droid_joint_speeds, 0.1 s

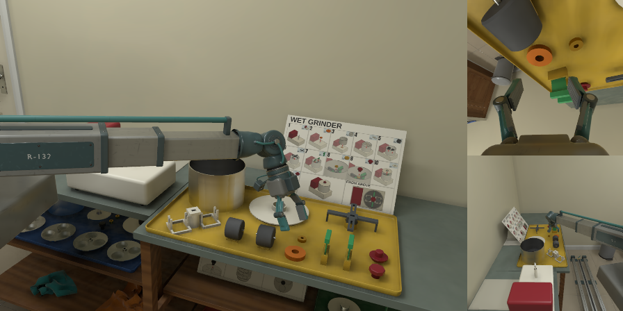R joints -29 86 107 180 -27 -75 -110, 788 300 95, 39 -29 -87, 59 81 0, 74. Torso joints 636. Base. Camera 722 -640 654, -11 92 -37, 99 14 5

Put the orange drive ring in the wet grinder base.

[0.06, -0.11, 0.000, -0.002, 0.01, 0.20, -0.16, 0.23, 0.000, 0.000, 0.000, 0.00]
